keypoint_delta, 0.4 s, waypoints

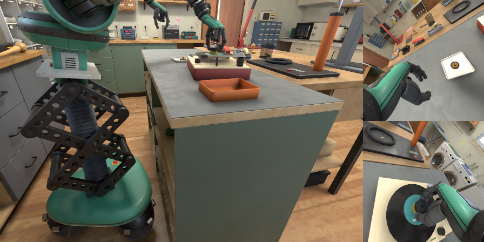R 155 89 897, 0 100 0, 86 0 -51, 33, tips 17 20 124, 24 68 125, 6 68 125, -10 40 64, -21 39 58. L -123 8 1249, -1 100 -1, -88 -1 -47, 35, tips 15 -22 124, 24 -72 125, 6 -72 125, -10 -40 66, -21 -39 60. Base. Camera 1057, 1 47 88, 100 -1 0

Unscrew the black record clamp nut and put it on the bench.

R502501499508499461487499540t500529492i498485496m500486495r500500496l501501496 L500500499496500499504500503t500500500i500500500m500500500r500500500l500500500
